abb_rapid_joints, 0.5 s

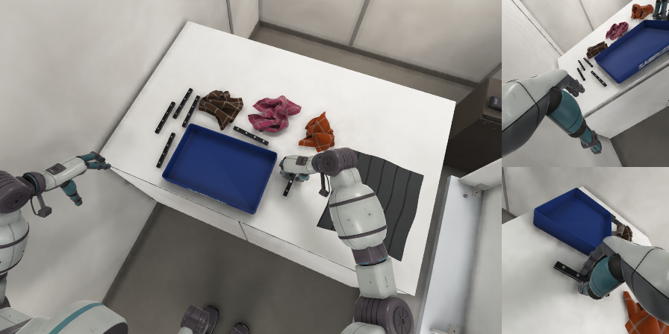R joints 86 29 -55 83 86 -76 -50, 771 -31 827, 0 0 -100, -2 100 0, 18, tips 21 37 154, 30 75 155, 6 75 154. L joints -5 49 62 136 72 -89 8, 406 545 987, 0 0 -100, -100 0 0, 119, tips 21 13 152, 30 -130 154, 6 -130 154. Torso joints 406. Base. Camera 404 -83 1847, 30 20 -93, 45 -89 -4
T_ROB_R: MoveAbsJ [85.8,28.9,-55.4,83.2,86.2,-76.3,-49.5], vmax, fine, tool0;
T_ROB_R: g_MoveTo 17.6;
T_ROB_R: Set_thumb [21.2,36.6,153.7];
T_ROB_R: Set_index [29.8,74.5,154.8];
T_ROB_R: Set_middle [5.9,74.6,154.4];
T_ROB_L: MoveAbsJ [-4.8,48.8,61.9,135.8,71.6,-89.2,7.8], vmax, fine, tool0;
T_ROB_L: g_MoveTo 119.0;
T_ROB_L: Set_thumb [21.4,13.5,151.9];
T_ROB_L: Set_index [29.9,-129.6,153.6];
T_ROB_L: Set_middle [5.8,-130.1,154.5];
Set_torso [405.9];
Set_base [0.0,0.0,0.0];

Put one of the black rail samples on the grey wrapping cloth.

T_ROB_R: MoveAbsJ [85.6,28.8,-55.3,83.1,86.3,-76.1,-49.8], vmax, fine, tool0;
T_ROB_R: g_MoveTo 0.0;
T_ROB_R: Set_thumb [22.2,49.4,150.3];
T_ROB_R: Set_index [29.8,65.2,152.5];
T_ROB_R: Set_middle [5.8,68.9,152.9];
T_ROB_L: MoveAbsJ [-4.8,48.8,61.8,135.8,71.6,-89.2,7.8], vmax, fine, tool0;
Set_base [-0.1,-0.2,0.0];
